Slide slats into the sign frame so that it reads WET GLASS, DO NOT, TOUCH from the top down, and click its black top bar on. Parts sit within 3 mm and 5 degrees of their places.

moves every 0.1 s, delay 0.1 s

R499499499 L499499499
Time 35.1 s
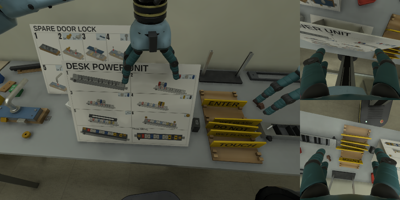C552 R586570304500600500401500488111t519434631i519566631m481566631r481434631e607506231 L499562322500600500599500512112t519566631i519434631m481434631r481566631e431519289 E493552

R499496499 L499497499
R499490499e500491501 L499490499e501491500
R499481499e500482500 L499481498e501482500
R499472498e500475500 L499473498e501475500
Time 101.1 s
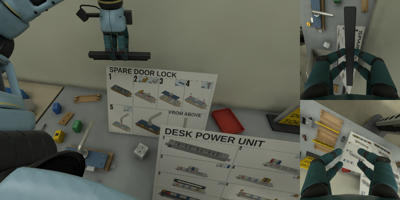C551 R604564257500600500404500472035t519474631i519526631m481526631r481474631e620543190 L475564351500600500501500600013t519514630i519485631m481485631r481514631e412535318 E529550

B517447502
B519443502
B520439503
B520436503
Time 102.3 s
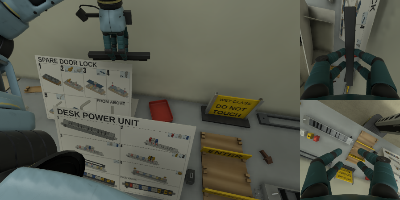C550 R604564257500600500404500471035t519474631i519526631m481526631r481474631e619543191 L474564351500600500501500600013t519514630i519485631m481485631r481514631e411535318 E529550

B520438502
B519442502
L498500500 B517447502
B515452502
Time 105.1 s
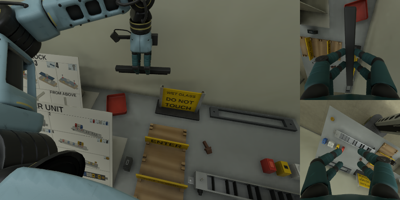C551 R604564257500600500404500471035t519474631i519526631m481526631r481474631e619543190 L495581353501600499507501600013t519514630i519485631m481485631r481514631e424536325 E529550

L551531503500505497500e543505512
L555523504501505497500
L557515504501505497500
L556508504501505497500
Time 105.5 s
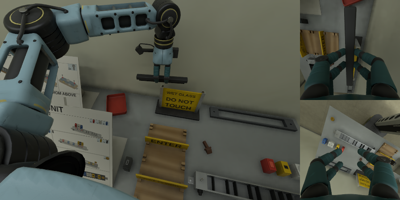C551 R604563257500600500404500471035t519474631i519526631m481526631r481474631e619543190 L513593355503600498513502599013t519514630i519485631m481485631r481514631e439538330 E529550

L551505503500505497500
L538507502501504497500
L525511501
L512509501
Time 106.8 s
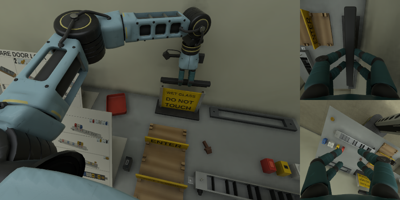C551 R604563257500600500404500471035t519474631i519526631m481526631r481474631e619543190 L534598357506600499519500598013t519514630i519485631m481485631r481514631e459541331 E529550

hold
L498504501499501500500
L498509501
L498512501
L499511500
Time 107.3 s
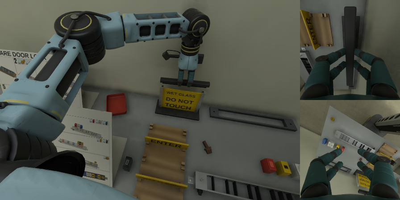C551 R604563257500600500404500471035t519474631i519526631m481526631r481474631e619543190 L534600357506600498520501598013t519514630i519485631m481485631r481514631e459542331 E529550

L499510500
L498509499
L496507500
L495504500
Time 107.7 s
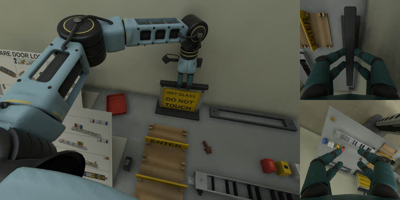C551 R604563257500600500404500471035t519474631i519526631m481526631r481474631e619543190 L534604358506600498520501598013t519514630i519485631m481485631r481514631e459544331 E529550

L496503500501500502500
L498503500501500504500
L499504500501500505500
L499503499
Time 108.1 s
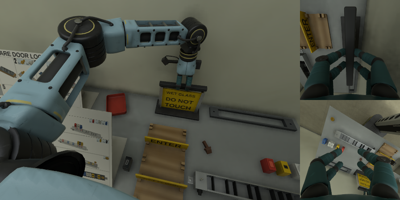C551 R604564257500600500404500471035t519474631i519526631m481526631r481474631e619543190 L533605358504600498520501598013t519514630i519485631m481485631r481514631e459544331 E529550

L498502499
hold
hold
hold
L498502500
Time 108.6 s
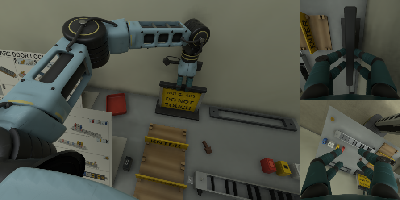C551 R603564257500600500404500471035t519474631i519526631m481526631r481474631e619543191 L533606358501600499520501598013t519514630i519485631m481485631r481514631e461544331 E529550

L498504500
L498505500
L498506499
L498505499
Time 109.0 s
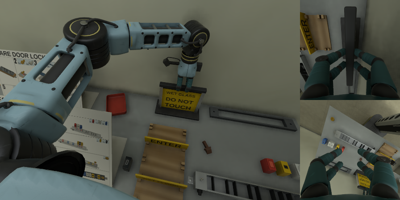C551 R603564257500600500404500471035t519474631i519526631m481526631r481474631e619543190 L534607358501600499520501598013t519515630i519485631m481485631r481514631e461545331 E529550

L498507499
L498509499
L497511499
Lt500476487i500537475m500538475
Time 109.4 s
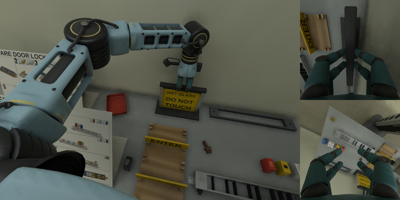C550 R604564257500600500404500471035t519474631i519526631m481526631r481474631e619543191 L534608358502600499520501598013t519515630i519486630m481486631r481515631e462545331 E529550

hold
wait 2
L497506499
L497502499
L497499499
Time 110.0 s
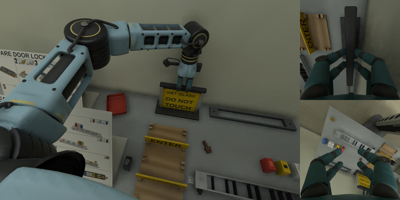C550 R604564257500600500404500471035t519474631i519526631m481526631r481474631e619543191 L534608358502600499520500598013t518515630i519486630m481486631r481515631e462545332 E529550

L497497499
L497496499
hold
hold
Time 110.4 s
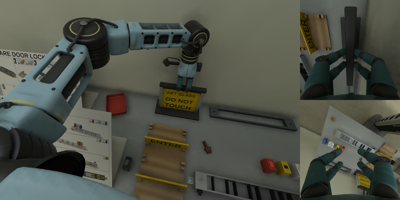C551 R603563257500600500404500471035t519474631i519526631m481526631r481474631e619543190 L533607357501600499520501598013t518515630i519486630m481485631r481515631e461545331 E529550

L497498499t500481491i500530483m500530483r500470483
Lt500493498i500511496m500511496r500489496
L497496499t500501500i500499500m500499500r500501500
L497492499t500503500i500497500m500497500r500503500
L497484499t500504500i500495500m500495500r500504500
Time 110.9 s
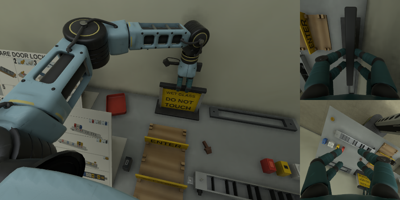C551 R603563257500600500404500471035t519474631i519526631m481526631r481474631e619543190 L533607357501600499520501598015t518516630i519484631m481484631r481516631e461545331 E529550

L497475498t500517500i500482499m500482499r500517499
L497465493t500518501i500484500m500484500r500517500
L496460486t500512501i500488500m500488500r500513500
L493462472t500503500r500505500
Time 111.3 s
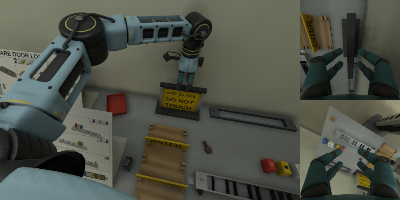C551 R604563257500600500404500471035t519474631i519526631m481526631r481474631e619543190 L533600357502600499520501598042t518530631i519472631m481472631r481528631e461542331 E529550

L490470461t500499500e484481498
L489480459
L490487466
L494494480
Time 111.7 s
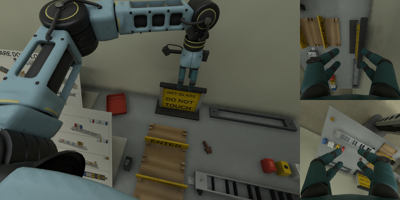C551 R604563257500600500404500471035t519474631i519526631m481526631r481474631e619543190 L531588346502600500520500598049t518533631i519467631m481467631r481533631e455535330 E529550

L497498491
hold
hold
hold
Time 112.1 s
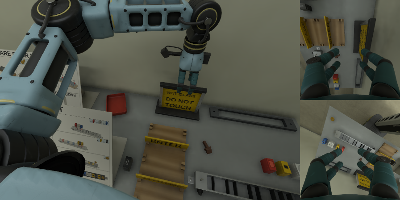C551 R604563257500600500404500471035t519474631i519526631m481526631r481474631e619543191 L530587341501600499520501598049t518533631i519467631m481467631r481533631e453534330 E529550

hold
L498499499500499500500
hold
hold
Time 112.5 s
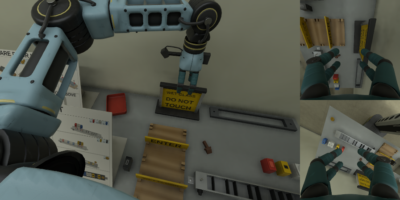C551 R604563257500600500404500471035t519474631i519526631m481526631r481474631e619543191 L530587341501600499520501598049t518533631i519467631m481467631r481533631e453534330 E529550

hold
hold
hold
hold
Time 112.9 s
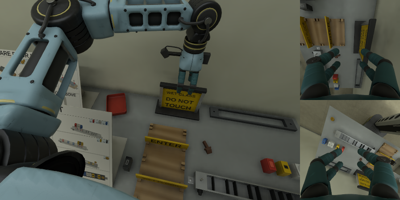C551 R604563257500600500404500471035t519474631i519526631m481526631r481474631e619543191 L530587341501600499519501598049t518533631i519467631m481467631r481533631e453534330 E529550

hold
hold
hold
hold
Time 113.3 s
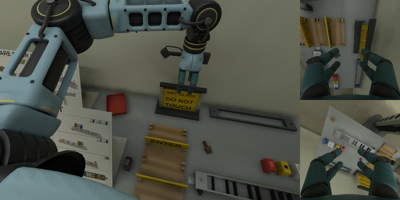C551 R604563257500600500404500471035t519474631i519526631m481526631r481474631e619543191 L530587341501600499519501598049t518533631i519467631m481467631r481533631e453534330 E529550

done
